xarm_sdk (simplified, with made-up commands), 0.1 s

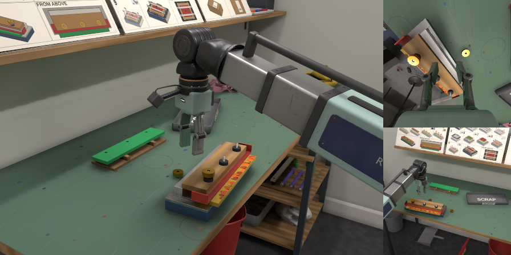R 637 -128 117, 1 0 -100, 90 -43 1, 40. Base. Camera 235 565 469, 47 -81 -36, -86 -51 3
arm.set_servo_cartesian([636.9, -128.1, 117.4, 179.6, 0.0, 64.5])
arm.set_gripper_position(357)
base.move(0.0, 0.0, 0.0)

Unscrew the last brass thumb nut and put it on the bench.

arm.set_servo_cartesian([599.8, -104.0, 118.4, 180.1, -0.2, 31.5])
base.move(0.0, 0.1, 0.0)
